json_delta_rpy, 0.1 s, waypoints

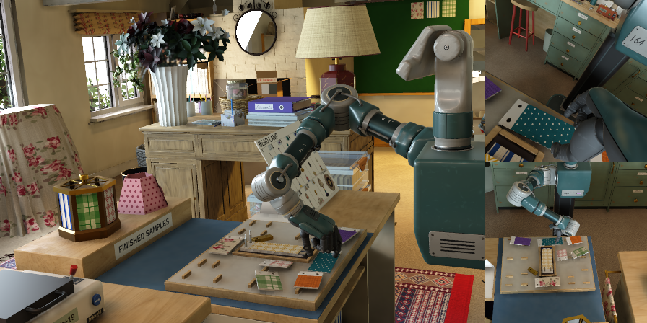R 358 -96 60, 1 -25 -97, -100 -5 0, 30, tips 15 16 125, 15 77 125, 6 43 74, -10 40 66, -22 39 60. Camera -43 1227 597, 40 -89 -21, -91 -40 -6

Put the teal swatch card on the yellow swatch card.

{"arm": {"position": {"x": 0.5, "y": -0.9, "z": -6.8}, "rotation": {"roll": 0.1, "pitch": 0.0, "yaw": 0.1}, "thumb": {"thumb_x": 0.1, "thumb_y": 0.7, "thumb_z": -0.1}, "index": {"index_x": 0.0, "index_y": -0.2, "index_z": 0.1}, "middle": {"middle_x": 0.0, "middle_y": 0.0, "middle_z": 0.4}, "ring": {"ring_x": 0.1, "ring_y": 0.1, "ring_z": -0.7}, "little": {"little_x": 0.3, "little_y": -0.1, "little_z": -0.3}}}
